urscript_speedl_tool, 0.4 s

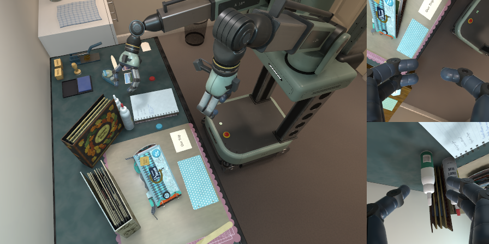R -253 745 671, -28 72 -63, 90 -3 -43, 55, tips 0 -36 145, 12 36 146, -12 36 146. L 97 507 380, 0 100 0, 66 0 75, 29, tips 0 26 129, 12 -20 131, -12 -20 131. Camera 875, 1 84 55, 100 -1 0

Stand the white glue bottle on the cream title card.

speedl(in_tool([0.005, -0.004, 0.030, -0.03, -0.09, -0.08]), a=5) # right
rq_move(131) # right
set_thumb([0.000, 0.000, 0.000]) # right
set_index([0.000, 0.000, 0.000]) # right
set_middle([0.000, 0.000, 0.000]) # right
speedl(in_tool([-0.002, 0.000, 0.000, 0.00, 0.00, 0.12]), a=5) # left
rq_move(208) # left
set_thumb([0.000, -0.005, -0.004]) # left
set_index([0.000, 0.004, -0.002]) # left
set_middle([0.000, 0.004, -0.002]) # left
